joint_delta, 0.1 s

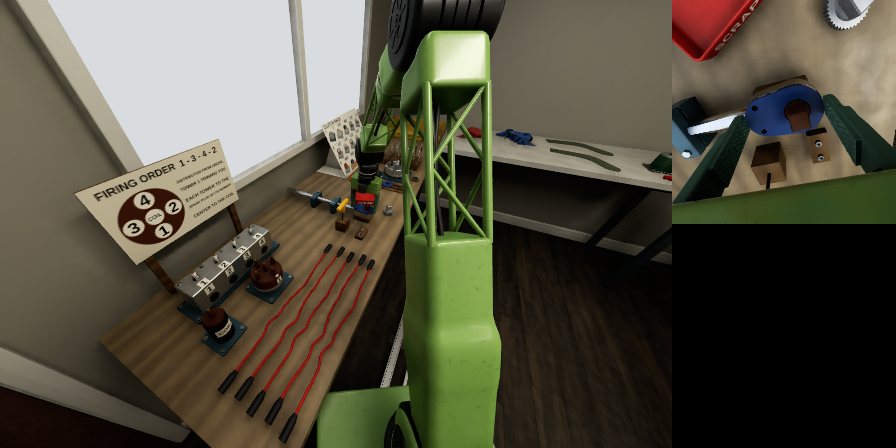R joints -1 31 110 0 40 33, 781 17 59, 0 0 -100, -53 -85 0, 86. Torso joints 534. Base. Head -4 40. Camera 25 189 605, 77 -6 -64, -7 -100 0

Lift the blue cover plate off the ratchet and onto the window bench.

R500491493500516500490 B500500500
